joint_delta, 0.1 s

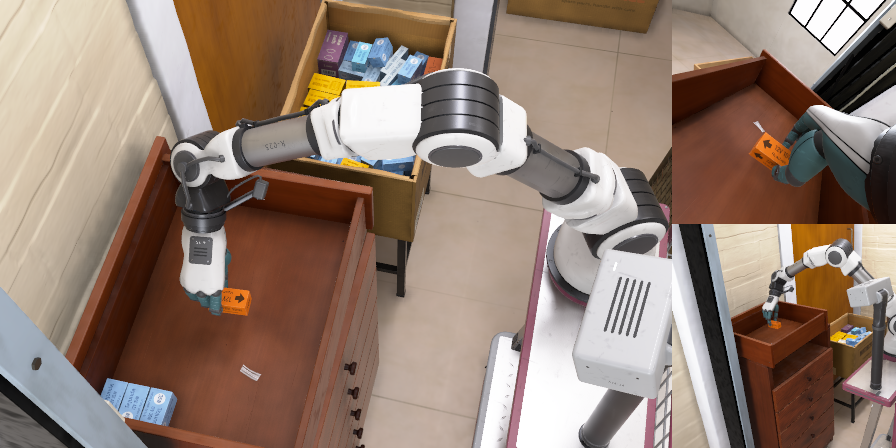R joints -27 36 -20 84 -126 -69 68, 851 163 1008, 2 2 -100, -14 99 1, 14, tips 15 26 124, 15 68 125, 6 44 66, -10 41 59. Camera 468 647 2175, 18 -48 -86, -97 -25 -6

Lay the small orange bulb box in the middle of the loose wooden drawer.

R500516504509508520482486t500506499i500493498m500500500r500500500
